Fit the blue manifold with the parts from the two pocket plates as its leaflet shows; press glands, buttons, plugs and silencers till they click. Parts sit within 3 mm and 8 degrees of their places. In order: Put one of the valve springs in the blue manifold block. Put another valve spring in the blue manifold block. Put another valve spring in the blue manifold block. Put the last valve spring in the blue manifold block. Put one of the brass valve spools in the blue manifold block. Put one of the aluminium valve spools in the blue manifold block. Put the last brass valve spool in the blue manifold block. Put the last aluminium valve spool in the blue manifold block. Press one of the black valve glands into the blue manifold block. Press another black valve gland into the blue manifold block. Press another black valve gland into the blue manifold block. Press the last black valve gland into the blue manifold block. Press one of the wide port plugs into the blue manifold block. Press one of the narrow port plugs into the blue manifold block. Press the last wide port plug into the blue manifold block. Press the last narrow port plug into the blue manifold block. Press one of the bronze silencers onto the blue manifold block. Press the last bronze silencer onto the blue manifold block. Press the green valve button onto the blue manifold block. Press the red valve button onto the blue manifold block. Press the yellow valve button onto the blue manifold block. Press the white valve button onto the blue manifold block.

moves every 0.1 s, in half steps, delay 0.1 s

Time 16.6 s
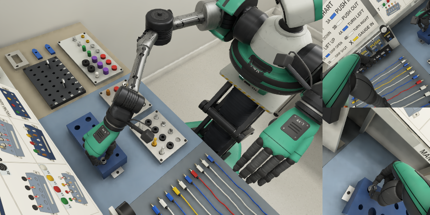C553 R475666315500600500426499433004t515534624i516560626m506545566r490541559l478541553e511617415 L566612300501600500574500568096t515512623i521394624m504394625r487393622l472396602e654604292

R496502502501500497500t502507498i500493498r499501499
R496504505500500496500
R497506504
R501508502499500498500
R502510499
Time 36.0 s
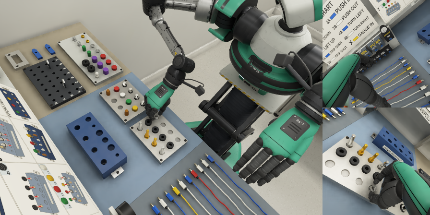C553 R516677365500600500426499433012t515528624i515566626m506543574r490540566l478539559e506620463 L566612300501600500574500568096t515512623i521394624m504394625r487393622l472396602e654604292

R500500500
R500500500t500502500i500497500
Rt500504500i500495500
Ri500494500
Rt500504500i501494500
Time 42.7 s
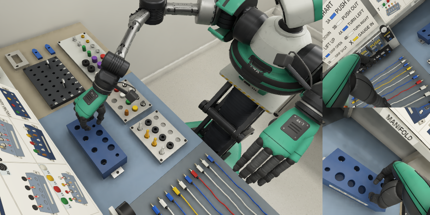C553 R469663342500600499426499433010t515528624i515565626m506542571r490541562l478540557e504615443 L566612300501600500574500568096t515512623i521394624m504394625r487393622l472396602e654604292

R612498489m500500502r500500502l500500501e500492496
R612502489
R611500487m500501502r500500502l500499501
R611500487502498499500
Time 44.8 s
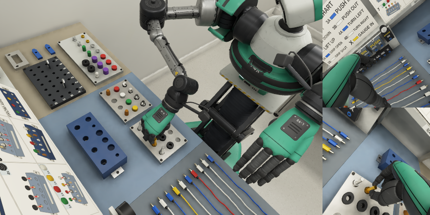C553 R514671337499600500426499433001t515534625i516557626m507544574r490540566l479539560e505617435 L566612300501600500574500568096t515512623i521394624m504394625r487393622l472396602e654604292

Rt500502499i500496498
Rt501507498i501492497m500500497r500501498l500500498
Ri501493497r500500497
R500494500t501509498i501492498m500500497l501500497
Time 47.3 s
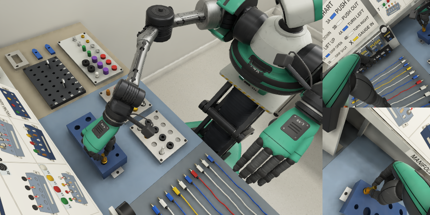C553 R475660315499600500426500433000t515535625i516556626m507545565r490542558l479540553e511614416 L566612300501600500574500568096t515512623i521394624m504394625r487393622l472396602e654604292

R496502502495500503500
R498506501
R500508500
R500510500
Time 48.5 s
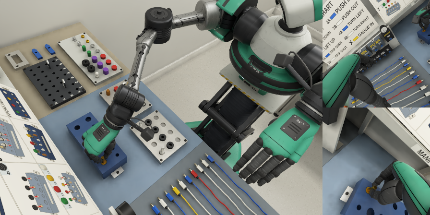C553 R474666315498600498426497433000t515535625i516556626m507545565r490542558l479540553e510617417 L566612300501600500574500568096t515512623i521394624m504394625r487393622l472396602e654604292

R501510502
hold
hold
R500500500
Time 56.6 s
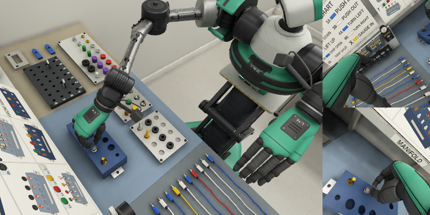C553 R466662325496600496426494433000t516537625i516558625m506545566r490542558l478541552e506616427 L566612300501600500574500568096t515512623i521394624m504394625r487393622l472396602e654604292

R502510499
R503510501
R500510500
R500510500
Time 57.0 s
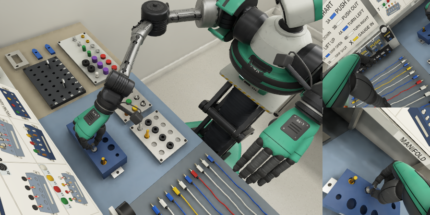C553 R466664325496600496426494433000t516537625i516558625m506545566r490542558l478541552e507617427 L566612300501600500574500568096t515512623i521394624m504394625r487393622l472396602e654604292

R500512500
R501512502
R501510502
R500506500
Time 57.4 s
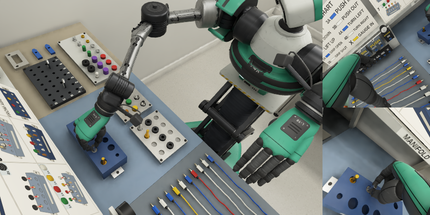C553 R466667325496600496426494433000t516537625i516558625m506545566r490542558l478541552e507618427 L566612300501600500574500568096t515512623i521394624m504394625r487393622l472396602e654604292

R500504500
hold
hold
Rt500504499i501496499
Rt500499500i500499500
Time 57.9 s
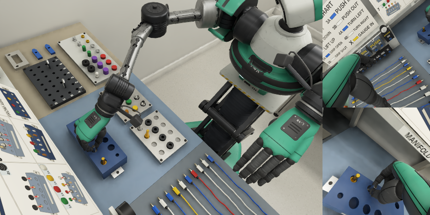C553 R466667325496600496426494433000t515537625i516558625m506545566r490542558l478541552e507618427 L566612300501600500574500568096t515512623i521394624m504394625r487393622l472396602e654604292

Ri500501500
Rt500498500i499502500
Rt500498500i499503500
Rt500497500i499503500
Rt500495500i500504500m500500502r500500502l500499502
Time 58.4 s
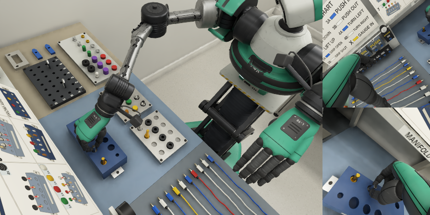C553 R466668325496600496426494433003t515535625i515560625m506545566r490542558l478541552e507618427 L566612300501600500574500568096t515512623i521394624m504394625r487393622l472396602e654604292

Rm500501503r500499505l501498503
Ri500502500m500499506r500500504l501499505
Rm500499505r499500503
R500490500m500499504r500500502l500500503e500488500
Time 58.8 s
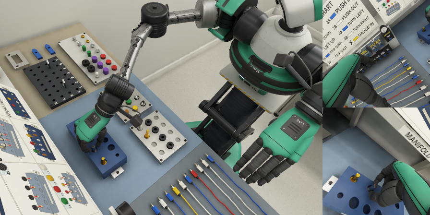C553 R466668325496600496426494433009t515530625i516564625m506544570r490541563l479539557e507618427 L566612300501600500574500568096t515512623i521394624m504394625r487393622l472396602e654604292

R500474500m500500502r500500502
R509462504m500500502l500500502
R524464512r500499501
R545472522502500499500r500499501
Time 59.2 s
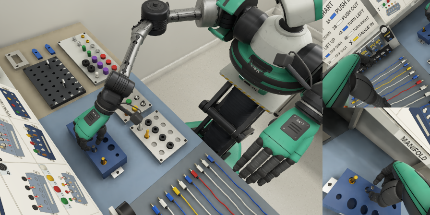C553 R467663326496600496426494433009t515530625i516564625m506544574r490541565l479539559e506615428 L566612300501600500574500568096t515512623i521394624m504394625r487393622l472396602e654604292

R569486534504500498500r500499501
R589496541503500496500
R597498544503500496500e492492545
R601500547504500495500e494490541
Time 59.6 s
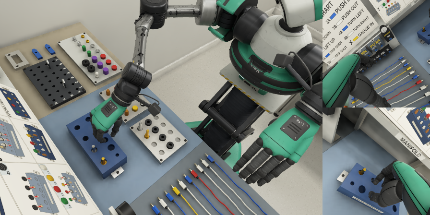C553 R482660333497600497426496433009t515530625i516564625m506544574r490540566l479539560e504614438 L566612300501600500574500568096t515512623i521394624m504394625r487393622l472396602e654604292

R601502547e497494533
R595510543505498497500e499500523
R583524538e499506519
R559538528503500496500
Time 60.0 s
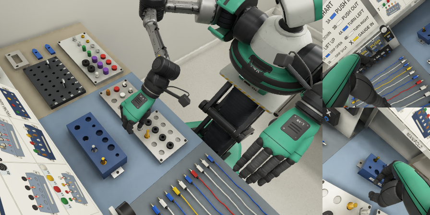C553 R502661341498600499426498433009t515530625i515564625m506544574r490540566l479539560e504613444 L566612300501600500574500568096t515512623i521394624m504394625r487393622l472396602e654605292

R532546515
R512546505
R503534501
R500518500
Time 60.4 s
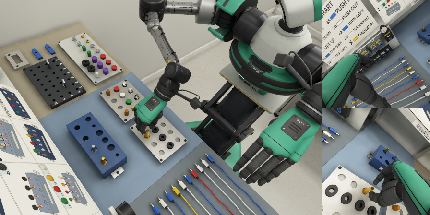C553 R508670344499600499426499433009t515530625i515564625m506544574r490540566l479539560e504617444 L566612300501600500574500568096t515512623i521394624m504394625r487393622l472396602e654604292

R500508500
hold
hold
hold
Rt500506500i500495500
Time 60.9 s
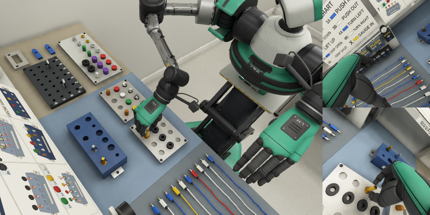C553 R508671344500600500426499433009t515530625i515564625m506544574r490540566l479539560e504618444 L566612300501600500574500568096t515512623i521394624m504394625r487393622l472396602e654604292

hold
Rt500506500i500495500
Rt500506500i501494500
Rt500505500
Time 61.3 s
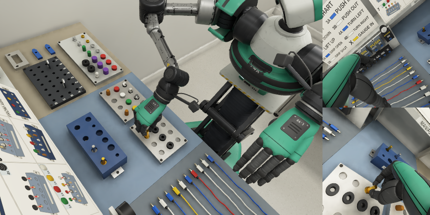C553 R508671344500600500426499433000t515536625i516559626m506544574r490540566l479539560e504618444 L566612300501600500574500568096t515512623i521394624m504394625r487393622l472396602e654604292

Rt500503499i500497499
Rt501507497i501493497m500500498r500500498l500500498
Rm500500497r500500497
Rt500510497i501491497m500500497l501500497
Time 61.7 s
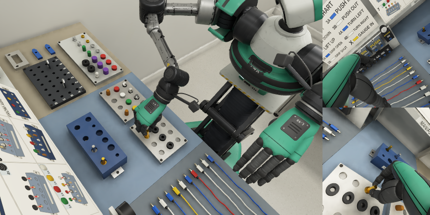C553 R508671344500600500426499433000t515537625i516558625m506544572r490540564l479539558e504618444 L566612300501600500574500568096t515512623i521394624m504394625r487393622l472396602e654604292

Ri501492498m500500497r500500497
Rm500500497r500500497l501501498
Rt501509498m500500497r500500497l500500498
hold
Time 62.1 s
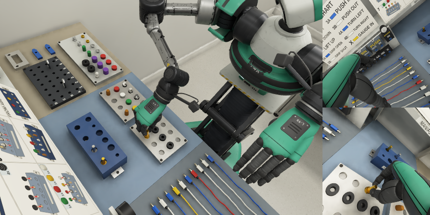C553 R508671344500600500426499433000t515538625i516558626m506544569r490540561l479540555e504618444 L566612300501600500574500568096t515512623i521394624m504394625r487393622l472396602e654604292

R501496502m500500497r500501498l500500498
R501490502
R500476500
R497460499m500500499r499501499l500501499
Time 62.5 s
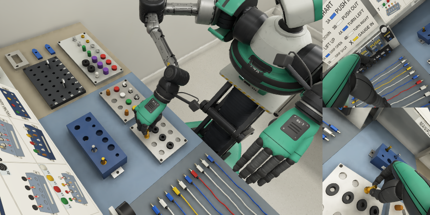C553 R508669344500600500426499433000t515538625i516558626m507544566r491541559l479540554e504617444 L566612300501600500574500568096t515512623i521394624m504394625r487393622l472396602e654604292

R482446496
R455440492e500472500
R427448486e500474500
R407468481
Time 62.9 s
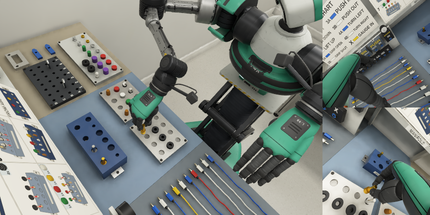C553 R499658343500600500426499433000t515538625i516558626m507544566r490541558l478541553e504612444 L566612300501600500574500568096t515512623i521394624m504394625r487393622l472396602e654604292

R397486479
R391494478
R391498478
R391500478
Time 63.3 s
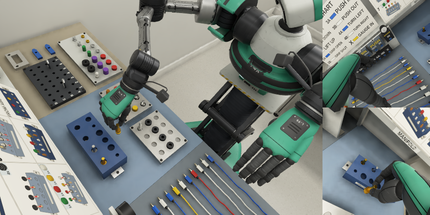C553 R477656338500600500426500433000t515538625i516558626m507544566r490541558l478541553e504613440 L566612300501600500574500568096t515512623i521394624m504394625r487393622l472396602e654604292

R397502479e505498457
R409506482
R434510487
R465518493
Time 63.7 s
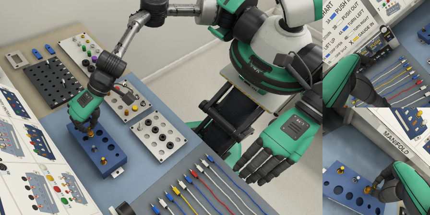C553 R459658335500600500426500433000t515538625i516558626m507544566r490541558l478541553e505613432 L566612300501600500574500568096t515512623i521394624m504394625r487393622l472396602e654604292

R487516498
R497508499
hold
hold
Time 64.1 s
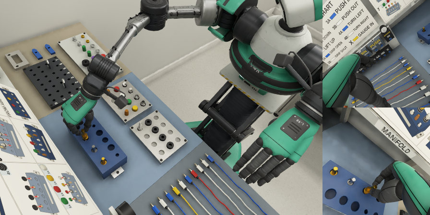C553 R457660335499600500426499433000t515538625i516558626m507544566r490541558l478541553e505614431 L566612300501600500574500568096t515512623i521394624m504394625r487393622l472396602e654604292

hold
R503500501496500502500
R504502503495500503500
R502506504
R501508502498500501500
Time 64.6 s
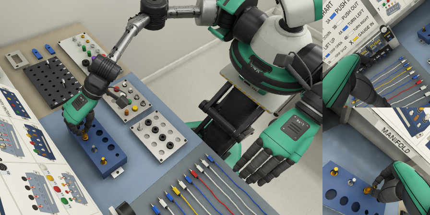C553 R457660335498600498426497433000t515538625i516558626m507544566r490541558l478541553e505615433 L566612300501600500574500568096t515512623i521394624m504394625r487393622l472396602e654604292

R500510500
R500512500
R500512500
R500510500
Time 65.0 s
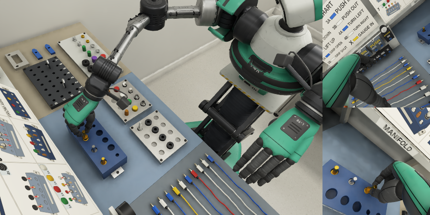C553 R457663335498600497426497433000t515538625i516558626m507544566r490541558l478541553e505616433 L566612300501600500574500568096t515512623i521394624m504394625r487393622l472396602e654604292

R500508500
R500510500
R501510502
R501512502
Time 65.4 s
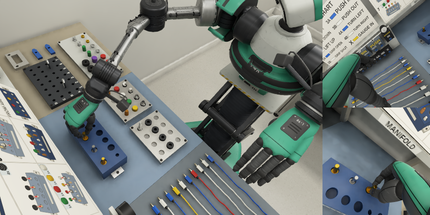C553 R457665335498600497426497433000t515538625i516558626m507544566r490541558l478541553e505617433 L566612300501600500574500568096t515512623i521394624m504394625r487393622l472396602e654604292

R500510500
R500510500
hold
Rt502508497r500501500
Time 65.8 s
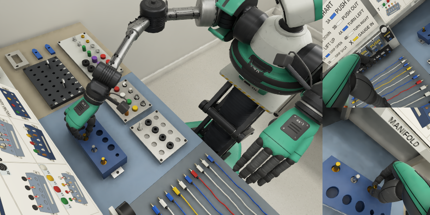C553 R457667335498600497426497433000t515538625i516558626m507544566r490541558l478541553e505618433 L566612300501600500574500568096t515512623i521394624m504394625r487393622l472396602e654604292

hold
hold
Rt501507498i501493498
Rt500503499i500497499
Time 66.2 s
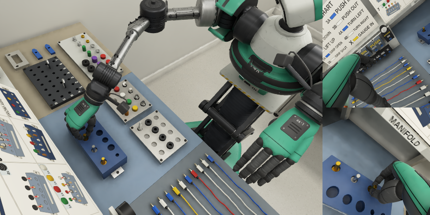C553 R457667335498600497426497433000t516537625i516558626m507544566r490542558l478541553e505618433 L566612300501600500574500568096t515512623i521394624m504394625r487393622l472396602e654604292

Rt500499500i500501500
Rt500499500i500502500
Rt500499500i500502500
Rt500498500i500502500
Rt500495500i499505500m500500501r500499501l500500501
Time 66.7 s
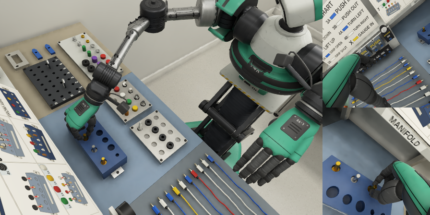C553 R457667335498600497426497433002t515535625i516560626m507544566r490542558l478541553e505618433 L566612300501600500574500568096t515512623i521394624m504394625r487393622l472396602e654604292

Rt500494500m500500502r500498503
Rr500499505l500500502
Ri500501499m500500502l501498503
Rm500500502r500500504l501498503
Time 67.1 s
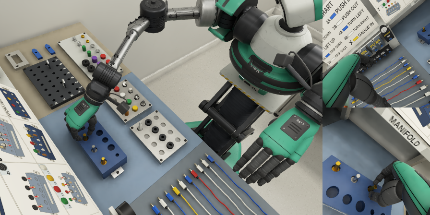C553 R457667335498600497426497433010t515530625i515564626m507544568r490541562l478541555e505618433 L566612300501600500574500568096t515512623i521394624m504394625r487393622l472396602e654604292

Rm500500502r500500502l501499504
Rm500500502r500500502l500500502
R500484500m500500502l500500502
R503468501m500500502
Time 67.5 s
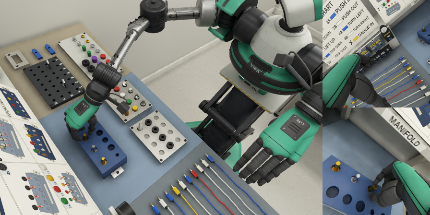C553 R457667335498600497426497433010t515529625i515564625m507544570r490541565l479539559e505617433 L566612300501600500574500568096t515512623i521394624m504394625r487393622l472396602e654604292

R516462505i500499500m499500502
R534468514m499500502
R560480525502500499500m500500502e494484544
R583490534m500500502e494486553
